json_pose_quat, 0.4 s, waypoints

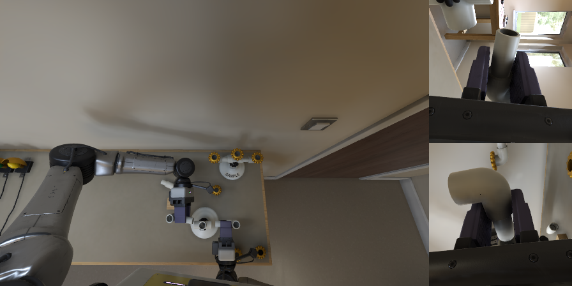R 170 -40 135, 99 12 0, 0 0 -100, 26. L 172 113 173, -98 -16 -9, -12 20 97, 26. Base. Head 7 69. Camera 215 7 821, 36 5 -93, 13 -99 0
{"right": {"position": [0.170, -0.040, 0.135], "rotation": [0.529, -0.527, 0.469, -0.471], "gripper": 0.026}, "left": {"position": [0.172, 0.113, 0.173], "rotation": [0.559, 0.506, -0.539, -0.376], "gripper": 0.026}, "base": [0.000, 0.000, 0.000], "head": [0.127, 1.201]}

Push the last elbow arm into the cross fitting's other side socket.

{"right": {"gripper": 0.000}, "left": {"position": [0.152, 0.125, 0.136], "rotation": [0.567, 0.568, -0.424, -0.419], "gripper": 0.000}}
